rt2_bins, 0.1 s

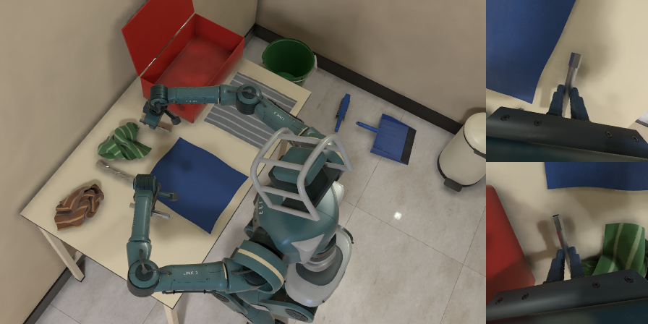R 653 -130 37, 17 2 -98, -16 99 -1, 11. L 466 165 48, 1 0 -100, -23 97 -1, 14. Base. Camera -59 686 1758, 18 -44 -88, -86 -50 7

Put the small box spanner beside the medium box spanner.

0 126 128 136 128 128 126 255 124 123 132 128 128 141 254 128 128 128
